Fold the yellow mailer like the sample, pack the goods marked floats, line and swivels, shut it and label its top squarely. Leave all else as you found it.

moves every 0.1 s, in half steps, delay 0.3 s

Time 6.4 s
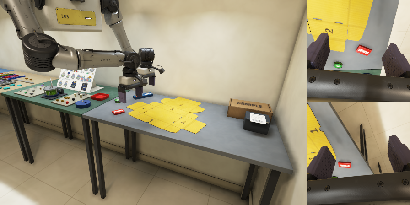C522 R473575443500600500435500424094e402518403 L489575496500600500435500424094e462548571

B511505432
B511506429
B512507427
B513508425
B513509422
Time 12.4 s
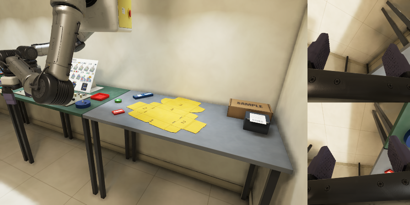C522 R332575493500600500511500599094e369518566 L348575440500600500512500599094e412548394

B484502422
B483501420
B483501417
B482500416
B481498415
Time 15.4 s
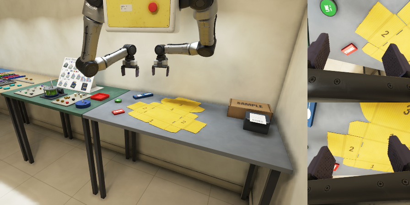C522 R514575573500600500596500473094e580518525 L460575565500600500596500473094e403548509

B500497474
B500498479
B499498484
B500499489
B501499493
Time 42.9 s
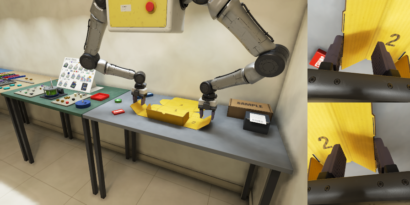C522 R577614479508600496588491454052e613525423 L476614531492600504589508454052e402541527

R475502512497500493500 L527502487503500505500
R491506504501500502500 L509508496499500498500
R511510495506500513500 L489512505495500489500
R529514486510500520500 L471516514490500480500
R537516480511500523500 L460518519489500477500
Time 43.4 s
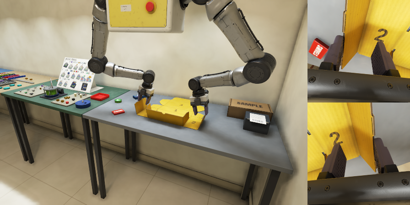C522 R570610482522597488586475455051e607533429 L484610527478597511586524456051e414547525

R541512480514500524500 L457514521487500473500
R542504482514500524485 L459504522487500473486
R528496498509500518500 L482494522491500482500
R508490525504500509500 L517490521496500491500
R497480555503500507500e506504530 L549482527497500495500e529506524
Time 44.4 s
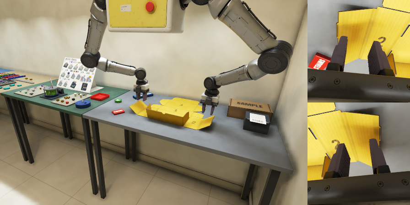C522 R580609487496600502588504454036e617522426 L482609538504600498589495454036e402539532

R499540545 L535540527
R500530527 L521528516
R502516513 L510516506
hold
L500500500
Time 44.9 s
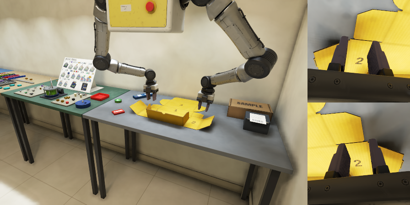C522 R579614506492600503588508454036e612530439 L498615548508600496589491455036e418544536

hold
hold
hold
R499518498 L500518500
R497536499502500499500 L500534500
R497540499503498501500 L499540498500502500500
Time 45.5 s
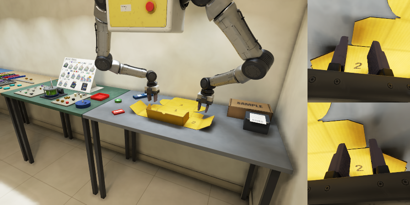C522 R579616508492600503588508454036e611531440 L499617549508600496589491455036e420544536

R497538499 L499538498
R500528500 L502528499
R496518502 L504518498
R494508505 L509508496
R486504509 L514504493
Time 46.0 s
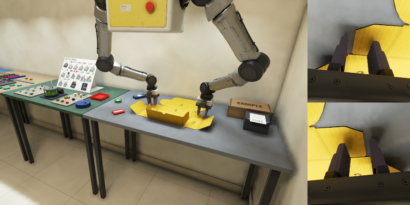C522 R579624507492600504589509454036e608534442 L499624549508600496588491454036e422546535

R481504511 L520504490
R480504510 L519504489
R484502508 L512502492
hold
R487500506 L506500495
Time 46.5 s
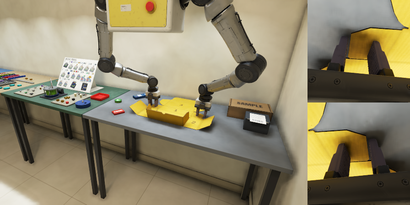C522 R577626508494600503589507454037e606536443 L501626548507600497589493454036e425546534

R487498506 L506498495
R489492505 L506492495
R489486505 L505486496
R491478504 L509478496
R489474505 L511474495
R486470507 L514470493
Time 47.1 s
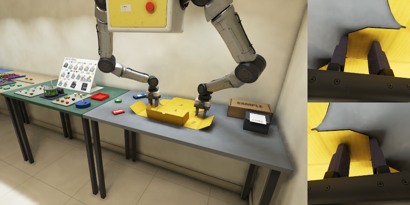C522 R576625509493600503589507454037e606536443 L501625548506600497588493454037e425547534

R482468509 L516468492498500496500
R479466512503500507500 L522466490497500493500
R474468515505500511500e512492501 L525466488495500489500
R470470517510500515500 L531470485492500484500e496498506
R467474518512500521500 L534474483490500478500
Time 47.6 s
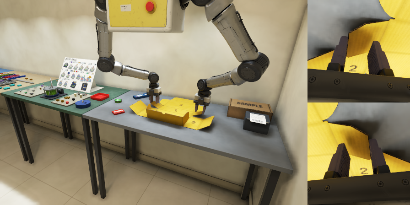C522 R575618509493600504589508454037e608534442 L503618547507600496588492454038e424546534

R462482518514500524500 L538482482488500475500
R457490521516500528500 L541490480486500471500
R454500524515500531500 L543500479486500471500
R452508525517500530500 L545510478486500471500
R452520525516500528500 L541522480486500471500
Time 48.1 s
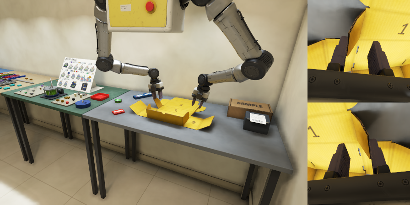C522 R569610513479597511586524455037e611531441 L509610544522597489586476455038e421545535

R456528524516500528500 L534530483486500471500
R460538519515500526500 L528534484488500475500
R460518517514500524500 L533512482489500477500
R474514515511500517500 L531516485490500480500
R476522514507500514500 L528522489492500484500
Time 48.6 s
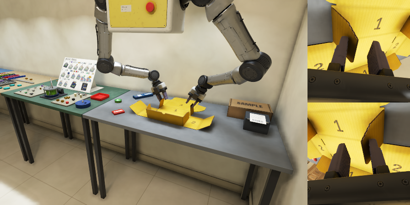C522 R558611518456587523577549460036e609533440 L520611538544587477577450460036e423547532

R475534512506500513500 L522534490495500489500
R478542510506500508500 L519542489497500493500
R487530504 L512530492497500495500
R496508500 L504508498499500498500
R505484496499500498500 L495484503502500504500
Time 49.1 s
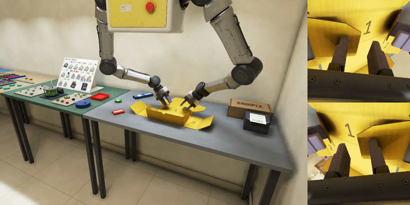C522 R551618522444577529569563464036e603538444 L527618535556577471569437464036e428549529

R514464491496500495500 L486464507505500506500
R531454485493500490500 L469456515507500510500
R546458480492500484500 L456460524508500516500
R556474473491500482500 L445474529509500518500
R555488471491500482500 L445486529509500518500
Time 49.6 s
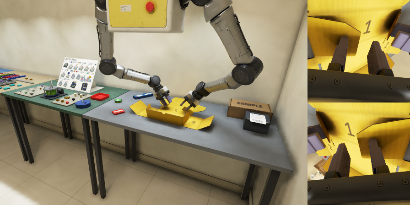C522 R552615521446579528570561464036e603538443 L526615535555579472570439463036e428549529

R537490480494500487500 L457484521506502513500
R520484490496500495500 L474472510503506505540
R513476494494498501500 L479464499505518502540
R513474494489496501492 L476464487511532504540e479478530
R513478494479494501500 L476476474516550506540
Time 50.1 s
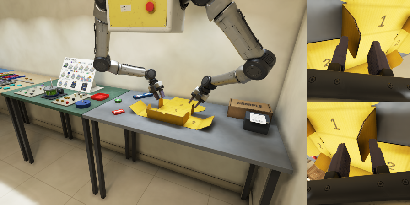C522 R564609515457588523578548460036e611531438 L513608541543588478577452459036e417545533

R508482498468492502500 L481488465521562507540
R503490501459488502500 L484494461524568508540
R498498501453486500500 L484494461524570508500
R496502502452486501500e487508579 L483494464523568507500
R496500502450486502500 L483494464521568507500
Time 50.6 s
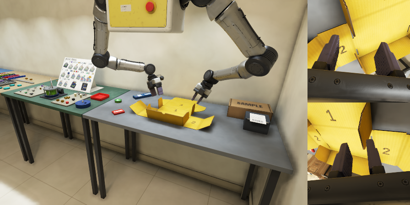C522 R567603514455589503579541455028e615528442 L507601536529593476554464424068e414540540

R499498503450486502500 L484494461522568509500
R497498504452486501500 L484494463524568508500
R496498502456488501500 L484494463524566508500
R496498502462490500500 L486494467521562507500
R500498500473492500500 L490494476514548506500
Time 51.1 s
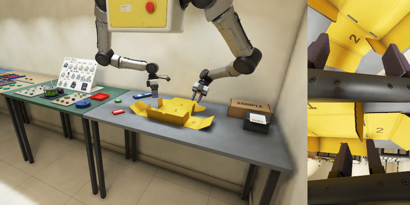C522 R566603514456579457585521452028e611530462 L503599525509599486496486401094e419538547

R501498502485496501500 L493496486509530505500
R501498502494498501500 L497500490505514502500
R500500500 L500500496
hold
hold
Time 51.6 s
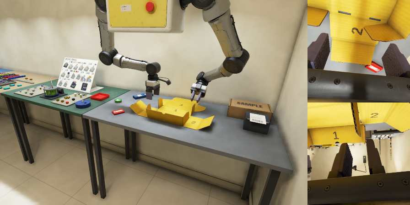C522 R566602515459564435588510454028e603532476 L499598519500600499454499411094e425537550

R500516500499500498500
R499534498
R497550499499500498500
R498558501499500498500
R500552500499500498500
